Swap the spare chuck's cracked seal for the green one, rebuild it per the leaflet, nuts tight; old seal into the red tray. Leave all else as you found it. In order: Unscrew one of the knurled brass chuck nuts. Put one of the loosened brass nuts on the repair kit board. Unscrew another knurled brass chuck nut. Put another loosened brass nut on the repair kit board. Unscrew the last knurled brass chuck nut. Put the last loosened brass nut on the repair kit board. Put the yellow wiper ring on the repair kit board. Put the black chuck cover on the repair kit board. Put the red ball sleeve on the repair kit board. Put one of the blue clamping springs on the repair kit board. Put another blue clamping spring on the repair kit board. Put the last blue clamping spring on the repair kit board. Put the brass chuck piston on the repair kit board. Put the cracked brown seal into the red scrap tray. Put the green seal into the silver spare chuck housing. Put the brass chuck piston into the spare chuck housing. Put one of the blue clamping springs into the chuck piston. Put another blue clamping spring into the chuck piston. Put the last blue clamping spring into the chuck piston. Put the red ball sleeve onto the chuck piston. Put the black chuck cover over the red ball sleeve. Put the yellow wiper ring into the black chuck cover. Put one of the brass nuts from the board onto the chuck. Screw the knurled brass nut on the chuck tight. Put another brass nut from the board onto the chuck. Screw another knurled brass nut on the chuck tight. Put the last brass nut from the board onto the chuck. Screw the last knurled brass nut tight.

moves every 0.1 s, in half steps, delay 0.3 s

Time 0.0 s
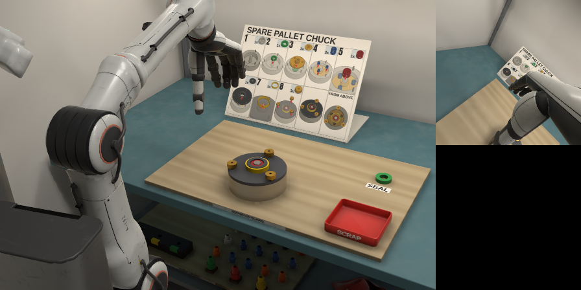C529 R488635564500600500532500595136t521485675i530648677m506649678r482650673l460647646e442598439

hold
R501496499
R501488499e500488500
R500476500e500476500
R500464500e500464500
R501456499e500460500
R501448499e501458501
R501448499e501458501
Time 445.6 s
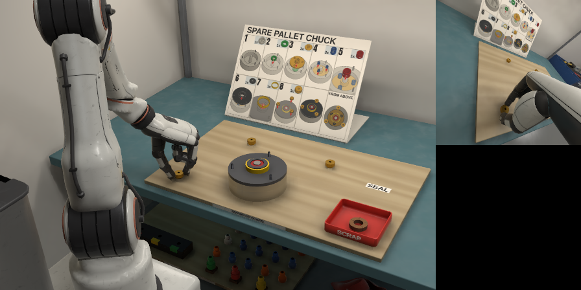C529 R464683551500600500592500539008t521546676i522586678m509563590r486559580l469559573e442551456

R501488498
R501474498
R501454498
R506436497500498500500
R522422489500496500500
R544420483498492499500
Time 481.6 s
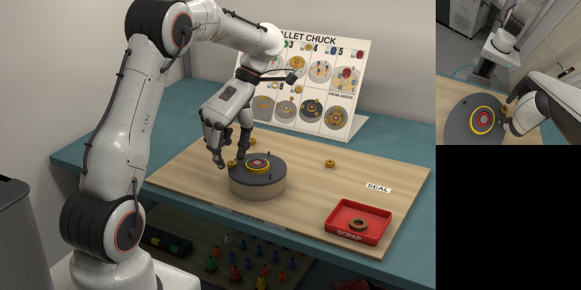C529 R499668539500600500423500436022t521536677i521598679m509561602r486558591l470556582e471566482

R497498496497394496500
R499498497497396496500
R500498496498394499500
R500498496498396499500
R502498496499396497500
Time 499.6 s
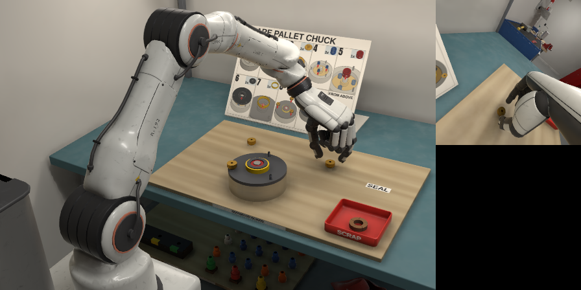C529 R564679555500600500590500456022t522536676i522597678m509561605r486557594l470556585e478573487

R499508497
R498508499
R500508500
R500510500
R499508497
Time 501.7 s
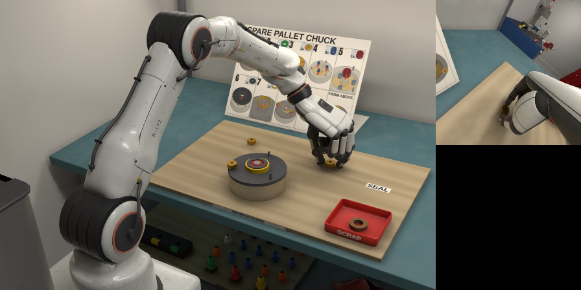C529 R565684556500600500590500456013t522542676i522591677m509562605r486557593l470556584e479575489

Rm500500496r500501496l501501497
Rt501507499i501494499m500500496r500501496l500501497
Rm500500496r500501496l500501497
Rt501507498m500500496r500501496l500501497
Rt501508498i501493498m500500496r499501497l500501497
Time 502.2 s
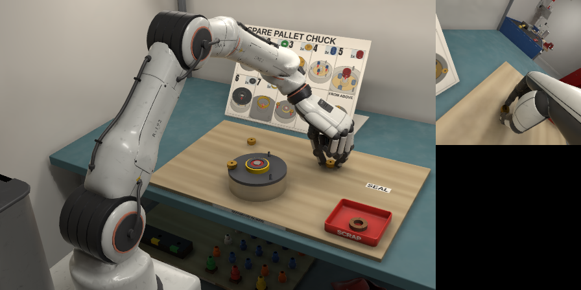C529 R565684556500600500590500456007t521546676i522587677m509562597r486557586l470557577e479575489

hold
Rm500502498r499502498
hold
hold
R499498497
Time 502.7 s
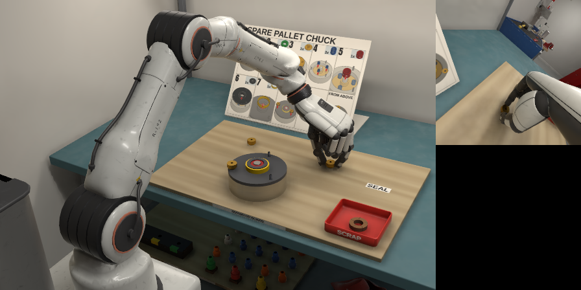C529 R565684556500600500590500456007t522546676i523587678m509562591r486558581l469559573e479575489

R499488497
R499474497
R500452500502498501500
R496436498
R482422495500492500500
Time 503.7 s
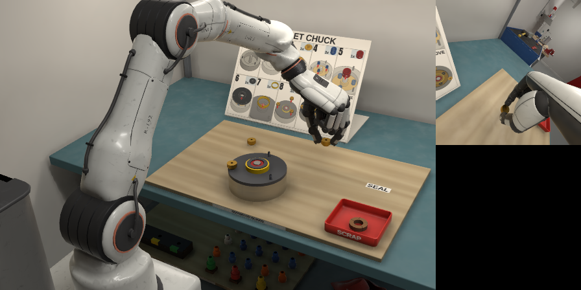C529 R559664555501600500594500465008t522546676i523587678m509564590r486560580l469559572e473567482

R423500490499464502500
R432500490501468503500
R443498491501472503500
R450500491501474503500
R454504493502478501500
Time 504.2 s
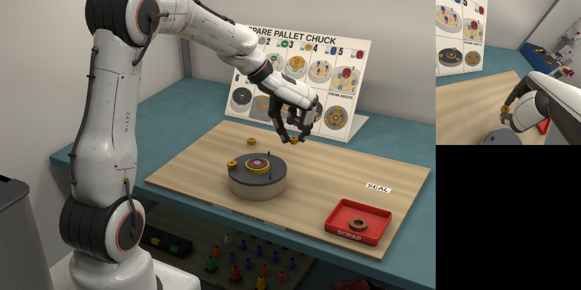C529 R538662552501600500600499501008t522546676i523587678m509564590r486560580l469559572e459555466

R458508493502480501500
R469514494499486502500
R484516496499492502500
R496510498
R499502497
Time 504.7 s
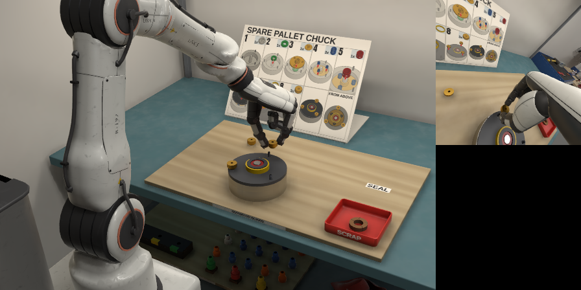C529 R525664550501600500597499523008t522546676i523587678m509564590r486560580l469559572e453552456

hold
hold
R499500497
R498502499
R498504499
R499506497
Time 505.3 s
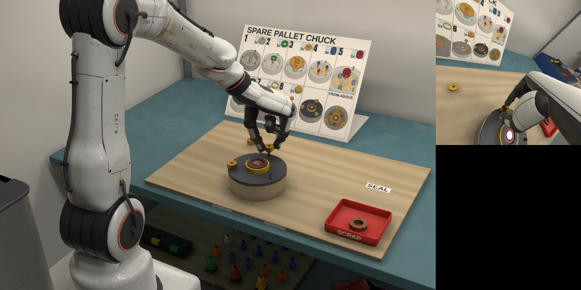C529 R524666550500600500597500525008t522546676i523587678m509564590r486560580l469559572e453551456

R499506497
R501506498
R501508498
R499508497
R499508497
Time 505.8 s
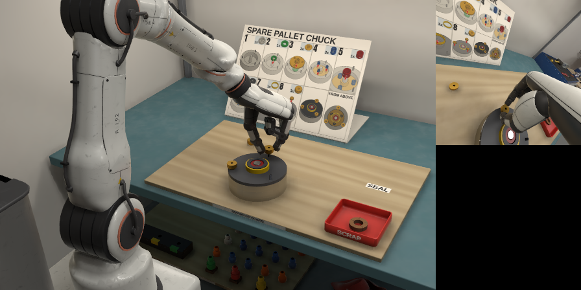C529 R524667550500600500597500525008t522546676i523587678m509564590r486560580l469559572e453552457

R499506497
R499498497
hold
hold
hold
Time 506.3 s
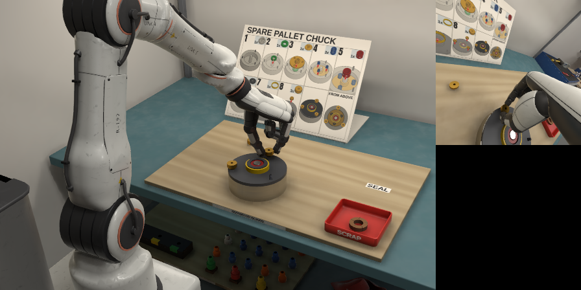C529 R524669550500600500597500525008t522546676i523587677m509564590r486560580l469559572e453552458

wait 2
R501498498500508500500
R500498500500516500500
R500498500500528500500
R501498498500540500500
R500498500500554500500
R500498500500564500500
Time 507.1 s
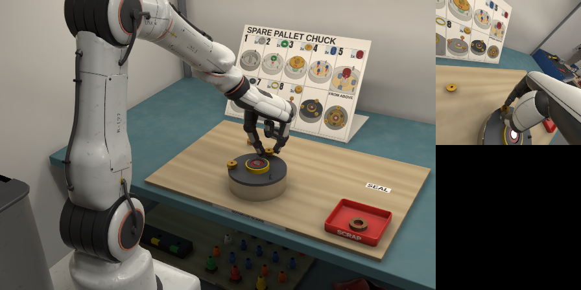C529 R524669550500600500599500516008t521546676i523587677m509564590r486560580l469559572e454552459

R500498500498568499500
R498498499497572501500
R500498500499572502500
R500500500499572502500
R500498500499572502500
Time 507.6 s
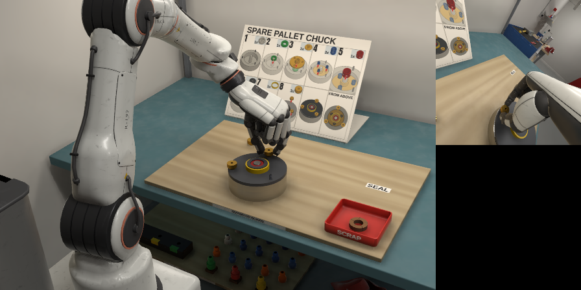C529 R523669551501600501592500461008t521546676i523587677m509564590r486560580l469559572e456557471

R500498500499572502500
R500500500499572502500
R500500500499572502500
R500498500499570502500
R500498500500572500500
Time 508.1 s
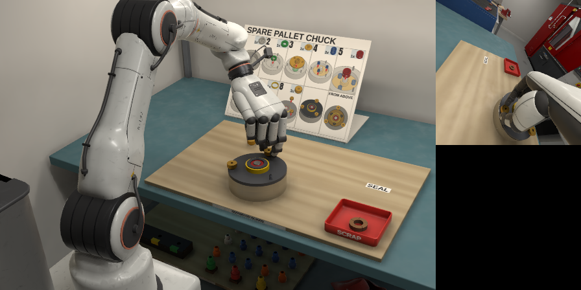C529 R523669551501600501546500411008t521546676i523587677m509564590r486560580l469559572e464567487

R500500500502572501500
R502500501501574503500t503507498i500492498m500500499r500502499
R502498501501572503500
R500500500502570501500
R501500498504572502500
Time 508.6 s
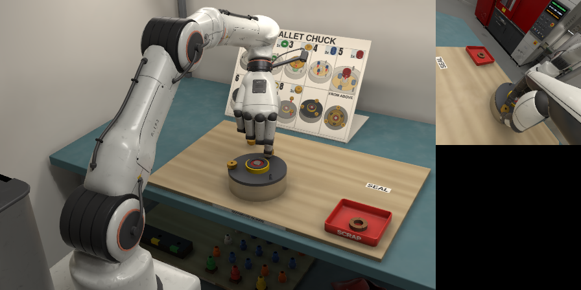C529 R523669551501600500480500402008t521547676i523588678m509564590r486560580l469559572e475579496

R503498499504572502500
R503498499502572501500
R501498498502568501500
R501498498504556500500
R501498498504546500500t499507499
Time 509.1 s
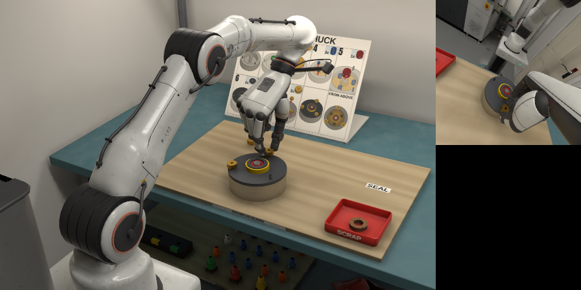C529 R523669552500600499422500437007t523547676i522588678m509564589r486561579l469559572e485586496

R501498498504534500500
R501498498504520500500
R500498500504510500500
hold
hold
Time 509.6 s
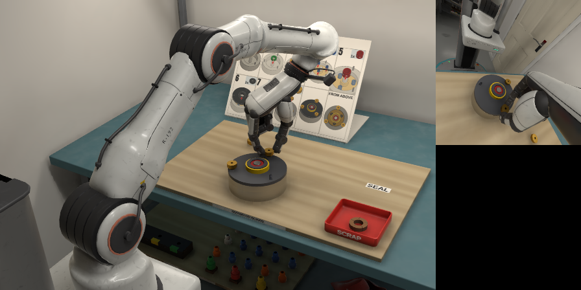C529 R524669552500600499403500477007t522547677i522588678m509564589r486561579l469559572e489582490

R498498499
R498498499500500500500
hold
hold
Rt500506498i501493498
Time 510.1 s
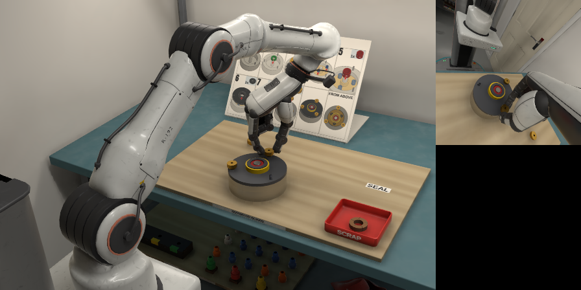C529 R524669552500600500402500480008t522547677i522588678m509564589r486561579l469559572e489581488

Rt500502499i500497499
R500500500501498498500t500499500i500501500
Rt500499500
Rt500498500i500502500
Rt500497500i500502500
Rt500495500i500504500m500500501r500500501l500500501
R499498497t500492500i500507500m500500503r500499502l501497504
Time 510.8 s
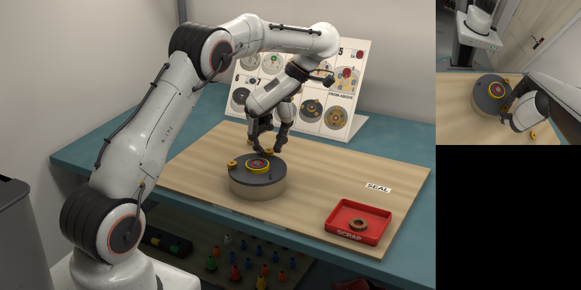C529 R524669552500600500402500480010t522545677i522589678m509564589r486561579l469559572e489581488

Rt499494500i499505500m500498510r500497509l501497508
Rm500499508r500498505l501498505
Rr500498509l500499503
R499492497500490500500m499500503r500499507l500500502
R499482497500476500500m499500503r500499506
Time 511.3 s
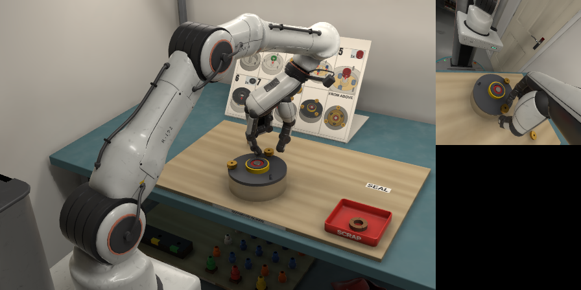C529 R524669552500600500402500480021t522537677i521597678m509562595r486559585l469556578e489581488

R498482499500456500500m500500503l501500502
R496488500500438500500m500500503r500500501l501500502
R496494500498422499500i500499500m500500503l501500503
R496498498496416498500m500500503
R496500498496410500500m500500503l500500502
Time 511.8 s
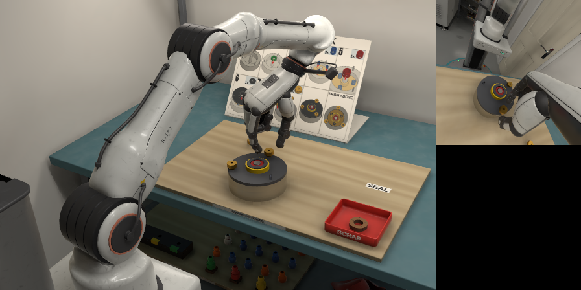C529 R524667552500600501410501456021t521537677i521597678m509562600r486557593l469556581e488582490

R497500496496400498500m500501503
R497498496496394498500
R497496496496392498500
R500496496497396496500
R500498496499396497500
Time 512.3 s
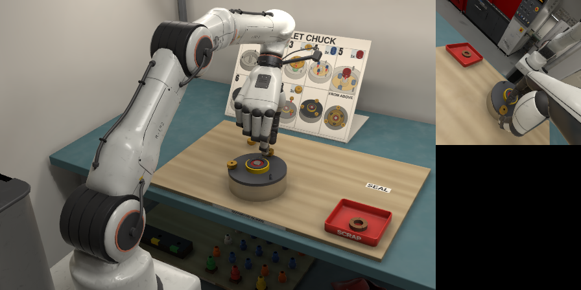C529 R523667551499600502474501404021t521537677i521597678m509562605r486557594l470556584e479582496

R499496497499394497500
R499496497499394497500
R497496496501394498500
R500496496501396498500
R499496497501402498500t500505500i500496500
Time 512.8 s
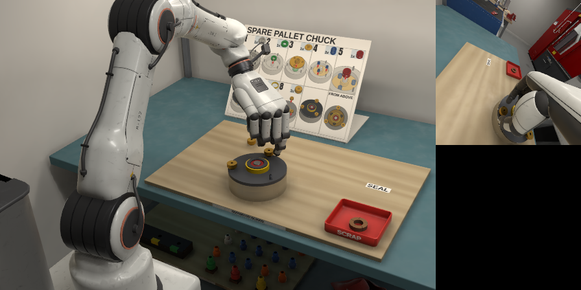C529 R524667551499600500566500425022t521537677i521597678m509562605r486557594l470556584e463566485

R499496497503414499500t500510500i501490500
R499500497503430499500t500503499i500497499
R499510497503450499500t500500499i500499500
R499516497503470499500t500503500i500496500
R499512497503486499500t500502501i500497501
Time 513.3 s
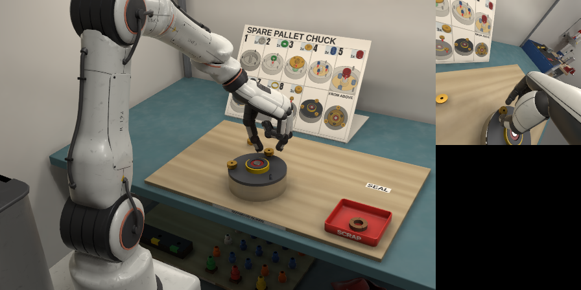C529 R524667551499600499600501506012t521543677i522591678m509562605r486557594l470556584e454553463

R499506497t500503501i500495500
Rt500501499i500498499
R501500498503504499500t500504498i500495498m500499498r500500498l501500498
R500498500502510501500t501508498i501492498m500499495r500500496l501501496
R498496499500520500500r500500496
